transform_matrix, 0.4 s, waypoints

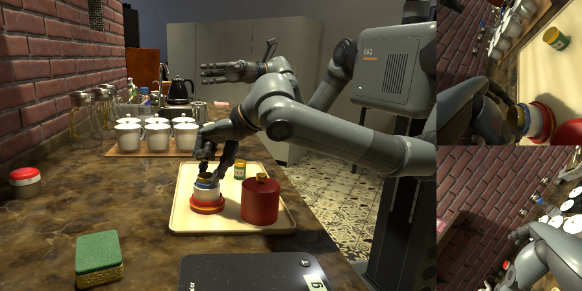R 587 -128 290, 74 67 -1, 67 -74 -11, 96, tips 17 -13 122, 29 106 124, 6 107 125, -18 107 121. L 689 164 83, 41 9 -91, -37 92 -8, 23, tips 16 -18 124, 26 -70 125, 6 -45 64, -14 -42 57. Camera 816 749 327, -24 -93 -29, -97 25 2
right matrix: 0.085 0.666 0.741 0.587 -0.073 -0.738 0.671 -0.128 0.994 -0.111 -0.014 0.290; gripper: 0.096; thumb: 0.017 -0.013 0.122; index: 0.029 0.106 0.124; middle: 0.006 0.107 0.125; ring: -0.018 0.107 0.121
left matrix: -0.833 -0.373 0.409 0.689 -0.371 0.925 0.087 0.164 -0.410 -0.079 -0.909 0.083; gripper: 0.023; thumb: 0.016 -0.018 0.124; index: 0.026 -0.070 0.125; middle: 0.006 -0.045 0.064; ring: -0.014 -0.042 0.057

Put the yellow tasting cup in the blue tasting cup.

right matrix: 0.085 0.666 0.741 0.587 -0.074 -0.738 0.671 -0.128 0.994 -0.112 -0.013 0.290
left matrix: -0.833 -0.373 0.409 0.688 -0.371 0.925 0.087 0.163 -0.410 -0.079 -0.909 0.094; gripper: 0.026; thumb: 0.016 -0.016 0.124; index: 0.026 -0.071 0.125; ring: -0.014 -0.041 0.057
